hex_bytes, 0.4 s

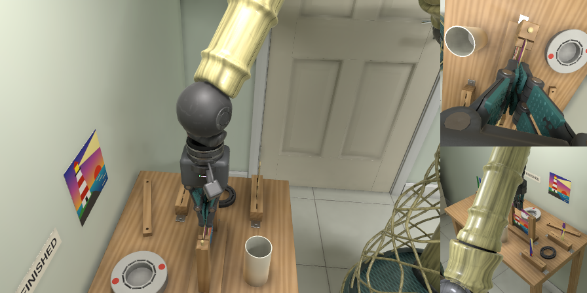R -24 505 463, 0 100 0, -100 0 9, 1. Base. Camera 691, 0 60 80, 100 0 0

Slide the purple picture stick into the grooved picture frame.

7F7800A06800800800FFF800800800
